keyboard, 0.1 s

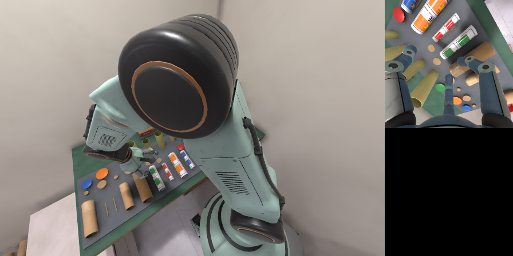R -215 555 232, 15 98 14, -59 21 -78, 71, tips 0 -75 147, 24 14 147, -24 14 147. Base. Camera 700, 0 77 63, 100 0 0

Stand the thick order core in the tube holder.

> a6 f10 s24 k2 e4 j2
